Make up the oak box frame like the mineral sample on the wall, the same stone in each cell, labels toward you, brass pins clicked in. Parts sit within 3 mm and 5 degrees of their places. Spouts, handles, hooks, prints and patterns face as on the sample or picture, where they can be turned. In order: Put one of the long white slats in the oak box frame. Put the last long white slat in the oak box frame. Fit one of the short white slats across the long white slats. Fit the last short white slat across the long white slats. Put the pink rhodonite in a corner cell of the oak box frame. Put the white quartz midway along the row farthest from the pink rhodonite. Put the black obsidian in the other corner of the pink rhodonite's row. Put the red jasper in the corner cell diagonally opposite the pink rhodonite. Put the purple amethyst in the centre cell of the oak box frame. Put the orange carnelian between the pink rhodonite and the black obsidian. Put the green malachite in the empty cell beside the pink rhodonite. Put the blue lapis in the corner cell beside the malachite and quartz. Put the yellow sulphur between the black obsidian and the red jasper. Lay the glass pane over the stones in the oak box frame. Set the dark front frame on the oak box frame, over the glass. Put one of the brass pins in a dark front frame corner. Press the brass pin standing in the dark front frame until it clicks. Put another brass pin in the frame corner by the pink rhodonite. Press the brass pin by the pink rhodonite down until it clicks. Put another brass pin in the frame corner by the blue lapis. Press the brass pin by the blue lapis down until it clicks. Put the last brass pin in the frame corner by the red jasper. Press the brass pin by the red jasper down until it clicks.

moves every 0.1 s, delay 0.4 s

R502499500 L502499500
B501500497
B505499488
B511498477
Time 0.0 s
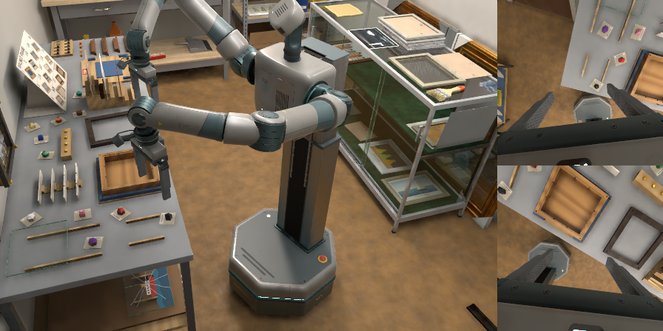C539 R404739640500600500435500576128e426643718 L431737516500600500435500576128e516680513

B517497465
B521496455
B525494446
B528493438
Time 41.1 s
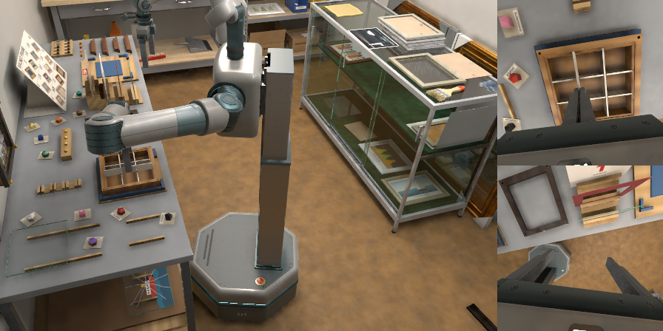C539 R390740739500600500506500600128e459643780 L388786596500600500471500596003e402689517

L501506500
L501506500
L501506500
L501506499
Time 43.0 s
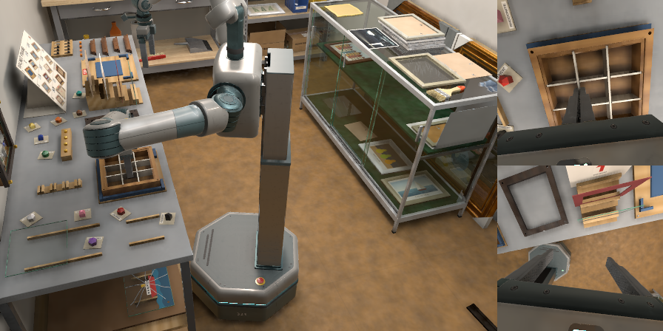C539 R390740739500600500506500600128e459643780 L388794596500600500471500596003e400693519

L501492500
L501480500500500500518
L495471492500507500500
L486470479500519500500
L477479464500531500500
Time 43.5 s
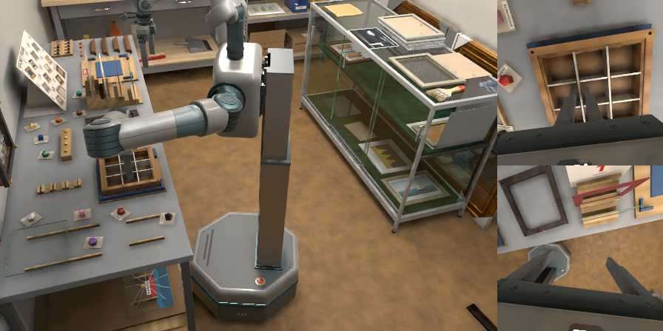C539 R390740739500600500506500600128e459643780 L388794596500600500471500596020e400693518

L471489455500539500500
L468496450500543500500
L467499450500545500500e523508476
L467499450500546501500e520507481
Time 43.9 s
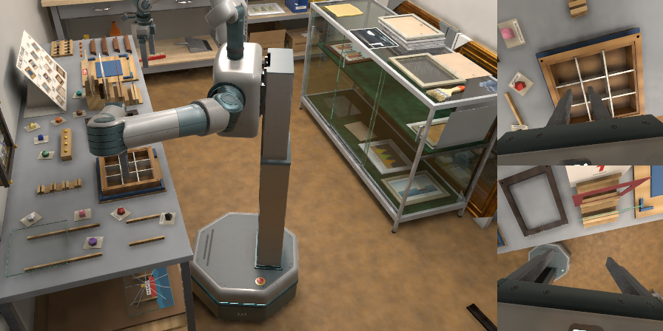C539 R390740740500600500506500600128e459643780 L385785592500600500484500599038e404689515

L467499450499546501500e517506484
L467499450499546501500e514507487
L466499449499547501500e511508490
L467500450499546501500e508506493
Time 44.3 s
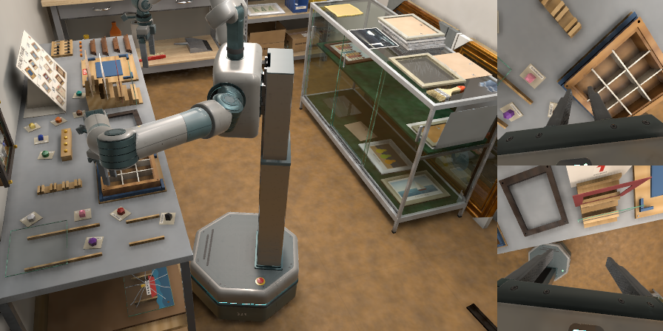C539 R390739739500600500506500600128e459643780 L373783574500600501535499594038e413691504

L473502458499538501500
L480504470499528501500
L489503484499516501500
L496501493
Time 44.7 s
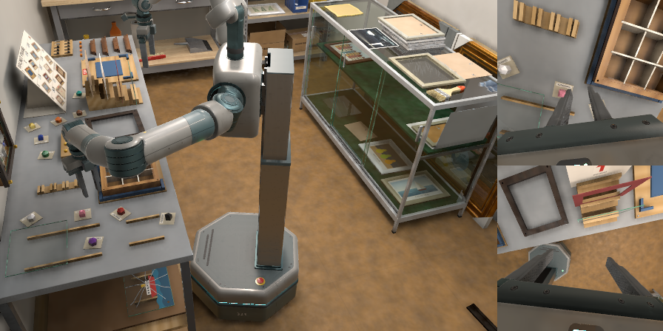C539 R390740739500600500506500600128e459643780 L361783556500600501580499560038e420694499

hold
hold
L501499500500500500500
hold
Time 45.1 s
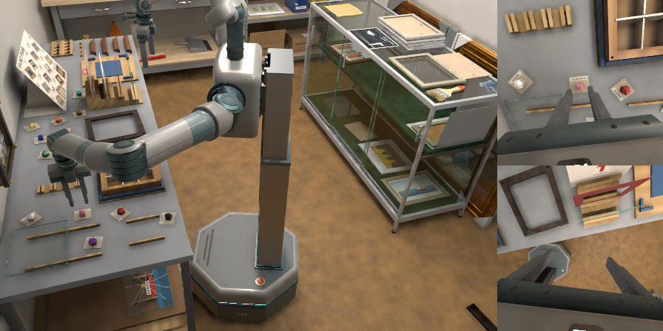C539 R390739739500600500506500600128e459643780 L354784546500600500595500531038e421696497

hold
L501509500
L501519500
L502527500
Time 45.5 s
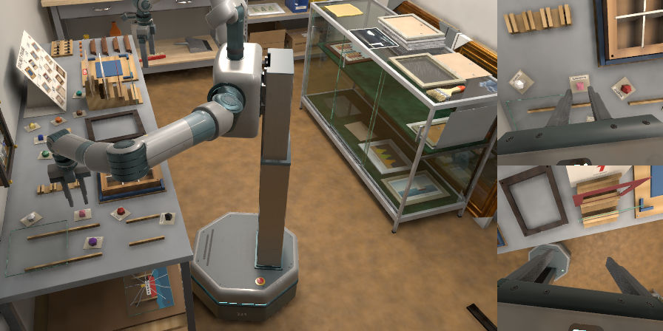C539 R390739739500600500506500600128e459643780 L354784546500600500595500531038e421696497

L501529500
L501526500
L501521500
L501512501
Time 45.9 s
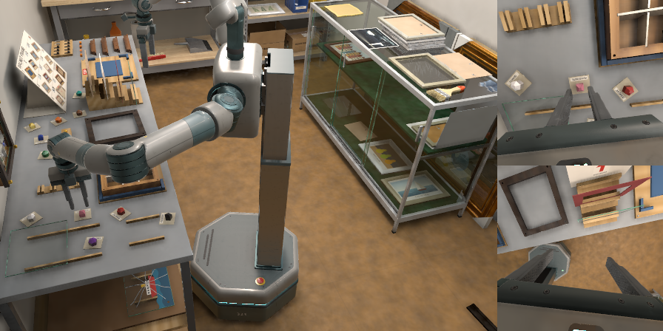C539 R390739739500600500506500600128e459643780 L354789546500600500595500531038e421697497

hold
hold
hold
L501499500500501500462
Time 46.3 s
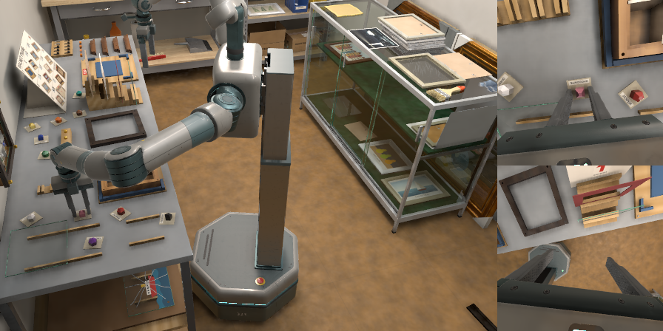C539 R390740739500600500506500600128e459643780 L354798546500600500595500531038e419701498

hold
hold
hold
hold
hold
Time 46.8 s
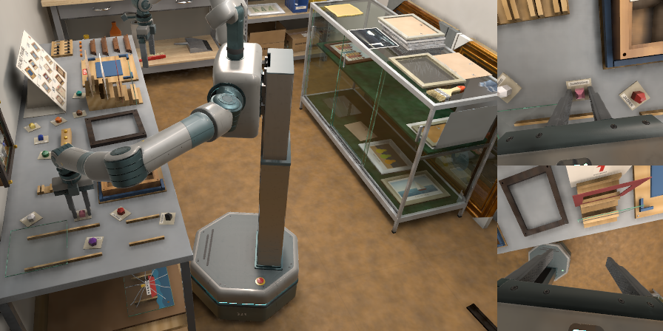C539 R390739739500600500506500600128e459643780 L354799546500600500595500530036e419702498

hold
hold
L501498501
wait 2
L501486501e501492500
L501472501e502487500
L501456503500502500500e503481500
L503449509500505500500e503479501
L506459526500517500500
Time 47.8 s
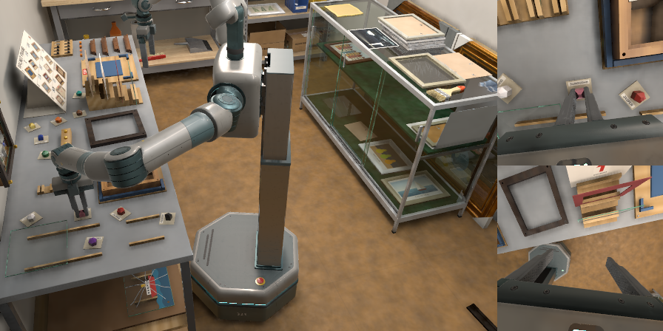C539 R390740739500600500506500600128e459643780 L354798546500600500595500530019e419702498

L509476544500529500500
L510491557499537500500
L510496562500540500500e470494527
L511499563500541500500e468493531
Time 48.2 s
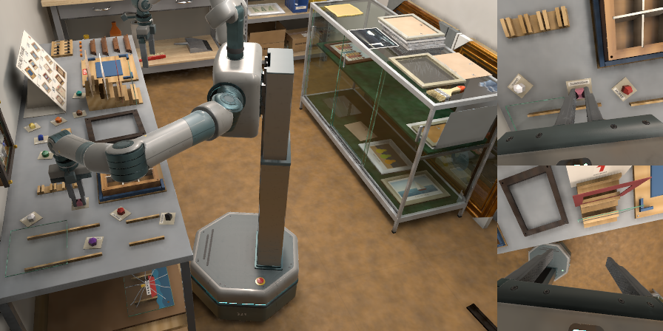C539 R390739739500600500506500600128e459643780 L354784548499600500597501526019e421696498

L512499563501541500500e469494532
L512499562501541500500e468495536
L512499562501541500500
L511499562500541500500
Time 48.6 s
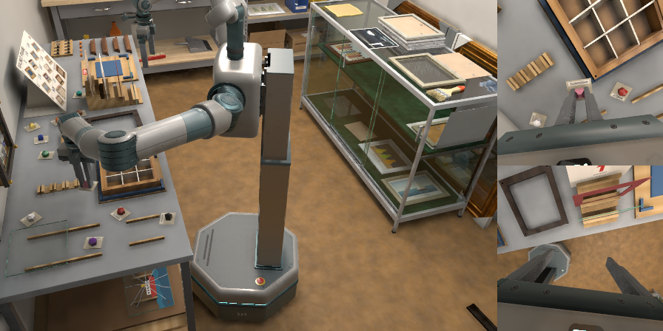C539 R390740739501600500506500600128e459643780 L357780567500600499598500482019e413693504

L511499562500541500500
L511500561500540500500e470499546
L510503557501537500500e473501545
L508510541501527500500
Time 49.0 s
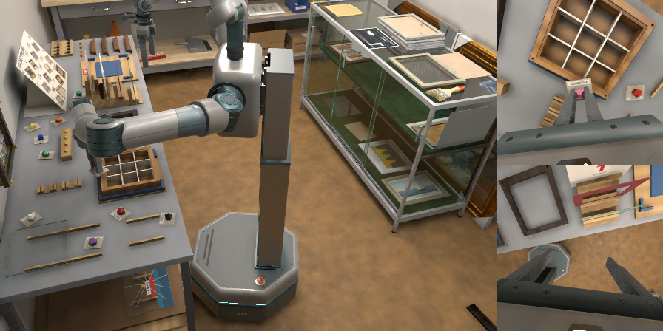C539 R390740739500600500506500600128e459643780 L361780590500600500577500436019e402690516

L505516523501515500500
L503514508501506500500
L501507500
hold
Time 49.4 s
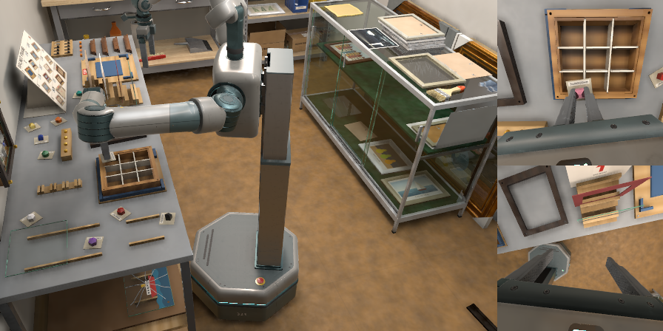C539 R390740739500600500506500600128e459643780 L364781611500600499538500407019e392690532

hold
hold
hold
L501502499
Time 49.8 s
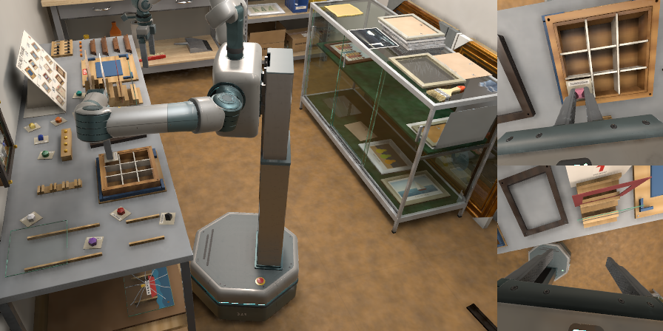C539 R390740739501600500506500600128e459643780 L365785615500600500529500404019e389693537

L501504499
L501506499
L501506499
L501506499
L501506500
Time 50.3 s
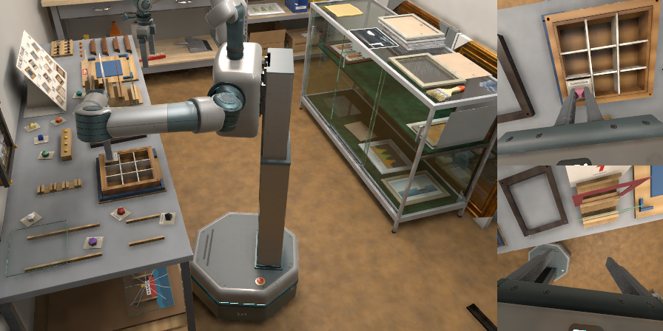C539 R390740739500600500506500600128e459643780 L365786615500600500530500404019e389693537

L501506500
L501506499
L501506499
L501506499
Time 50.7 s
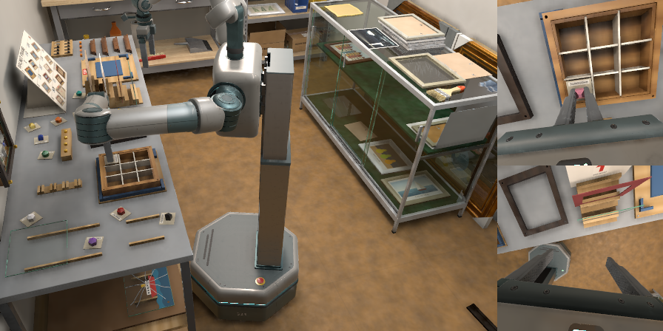C539 R390740739500600500506500600128e459643780 L365788615500600500530500404019e388694537

L501506499
L501506499
L501506500
L501506500
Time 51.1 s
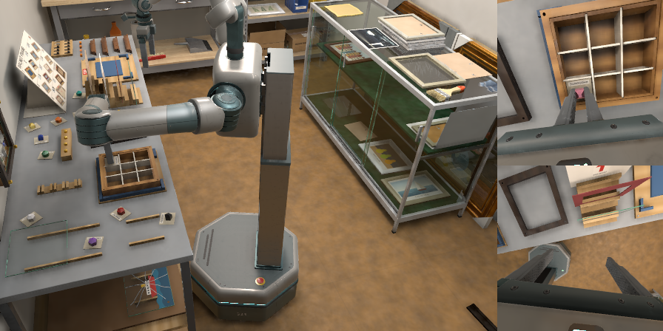C539 R390740739500600500506500600128e459643780 L365791615500600500530500404019e388696537

L501506500
L501506499
L501505499
L501503499
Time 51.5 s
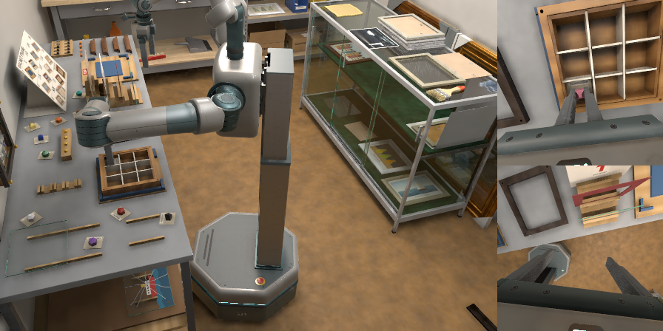C539 R390740739500600500506500600128e459643780 L365793615500600500530500404019e388698537

hold
hold
hold
L501499500500500500510
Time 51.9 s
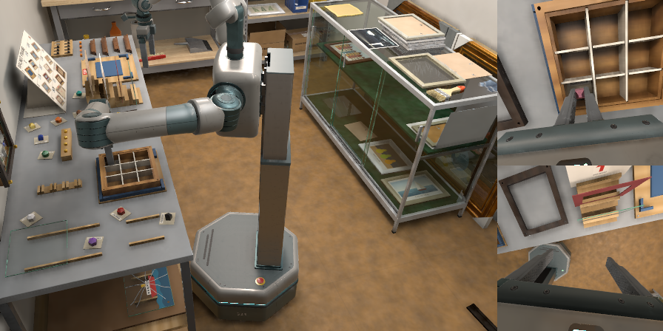C539 R390740739500600500506500600128e459643780 L365796615500600500530500404019e387699537

L501499500500500500507
hold
hold
L501493499e500494502
L501480499
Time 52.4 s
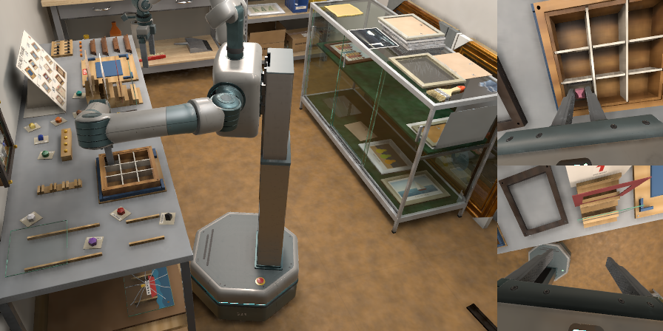C539 R390740739500600500506500600128e459643780 L365796615500600500530500404029e387700537

L498468495500496500500
L493462488500490500500
L484468476500480500512
L474481462500469500500e514491477
